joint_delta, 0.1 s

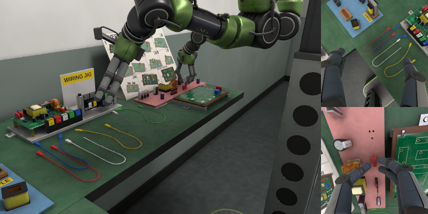R joints -8 -10 97 -7 -47 -168, 459 -175 56, 0 0 -100, -100 0 0, 15, tips 0 -17 145, 12 15 147, -12 15 146. L joints 70 -21 127 45 -95 64, 282 489 214, 30 40 -87, 73 -68 -6, 126, tips 0 75 145, 12 -74 147, -12 -74 147. Torso joints 837. Base. Camera -206 908 418, 56 -74 -37, -80 -60 1

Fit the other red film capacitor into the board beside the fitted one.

R500503478498519504499t500500500i500500500m500500500 B500500500
